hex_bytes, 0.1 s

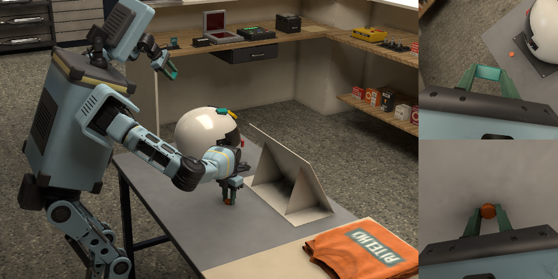R 85 1125 1834, -1 100 0, 70 1 -71, 30. L -173 773 2417, 57 79 23, -25 43 -87, 47. Base. Camera 1139, 0 42 91, 100 0 0

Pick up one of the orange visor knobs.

7FF7FD7B5800800800D84800800800800800800B31800800800
